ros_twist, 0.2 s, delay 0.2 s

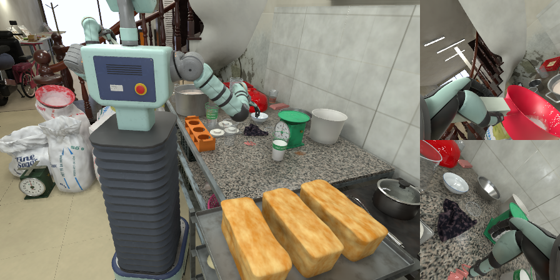R 402 -553 172, -1 0 -100, 40 -92 0, 70, tips 13 -3 105, 17 79 106, 4 79 105. L 540 305 549, 47 -19 -86, -88 -6 -47, 27, tips 13 -18 105, 18 -57 105, 3 -58 105. Base. Camera -989 -380 731, 88 5 -47, 7 -100 3

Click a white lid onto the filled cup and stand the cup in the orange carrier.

right_twist: {linear: {x: 0.094, y: 0.241, z: -0.099}, angular: {x: 0.02, y: 0.00, z: 0.50}}
right_gripper: {position: 0.059}
right_thumb: {thumb_x: 0.000, thumb_y: 0.021, thumb_z: 0.003}
right_index: {index_x: 0.000, index_y: -0.016, index_z: 0.000}
right_middle: {middle_x: 0.000, middle_y: -0.003, middle_z: 0.000}
left_twist: {linear: {x: 0.001, y: 0.002, z: -0.001}, angular: {x: 0.00, y: 0.00, z: 0.00}}
left_gripper: {position: 0.012}
left_thumb: {thumb_x: 0.000, thumb_y: 0.000, thumb_z: 0.000}
left_index: {index_x: 0.000, index_y: 0.000, index_z: 0.000}
left_middle: {middle_x: 0.000, middle_y: 0.000, middle_z: 0.000}
cmd_vel: {linear: {x: 0.000, y: 0.000}, angular: {z: 0.00}}
